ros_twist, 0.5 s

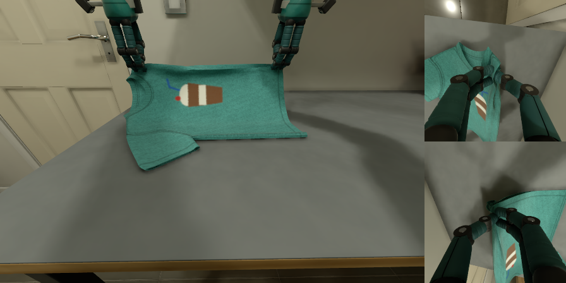R 639 -181 141, 22 0 -97, -97 -3 -22, 0, tips 0 -3 145, 12 8 146, -12 8 146. L 622 195 139, 22 0 -98, 97 3 22, 0, tips 0 7 146, 12 -10 147, -12 -10 147. Base. Head 0 32. Camera 189 0 160, 85 0 -52, 0 -100 0

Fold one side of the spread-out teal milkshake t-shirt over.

right_twist: {linear: {x: 0.006, y: -0.001, z: 0.038}, angular: {x: 0.00, y: -0.13, z: -0.02}}
right_gripper: {position: 0.000}
right_thumb: {thumb_x: 0.000, thumb_y: 0.000, thumb_z: 0.000}
right_index: {index_x: 0.000, index_y: 0.000, index_z: 0.000}
right_middle: {middle_x: 0.000, middle_y: 0.000, middle_z: 0.000}
left_twist: {linear: {x: 0.009, y: -0.001, z: 0.039}, angular: {x: 0.00, y: -0.12, z: 0.00}}
left_gripper: {position: 0.000}
left_thumb: {thumb_x: 0.000, thumb_y: 0.000, thumb_z: 0.000}
left_index: {index_x: 0.000, index_y: 0.000, index_z: 0.000}
left_middle: {middle_x: 0.000, middle_y: 0.000, middle_z: 0.000}
cmd_vel: {linear: {x: 0.000, y: 0.000}, angular: {z: 0.000}}
head: {pan: 0.00, tilt: 0.00}
